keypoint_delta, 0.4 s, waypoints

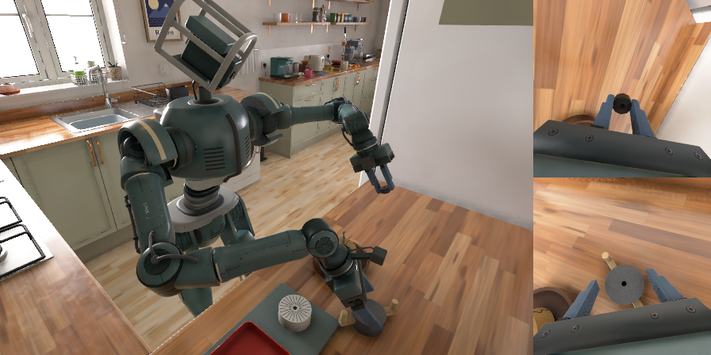R 226 540 437, 59 80 -8, -15 1 -99, 84. L 351 435 764, 45 83 -32, 68 -55 -48, 29. Base. Camera 596, 0 47 88, 100 0 0

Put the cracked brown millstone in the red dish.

R498436547502503501483503480 L500500500480515514519483487 B500500500
